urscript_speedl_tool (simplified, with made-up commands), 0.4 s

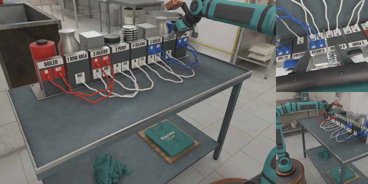R 203 301 1105, -39 75 53, -80 1 -60, 70. Camera 568, 1 51 86, 100 -2 0

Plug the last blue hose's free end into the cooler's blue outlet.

speedl(in_tool([0.017, 0.011, -0.054, 0.00, 0.00, 0.00]), a=5)
rq_move(94)
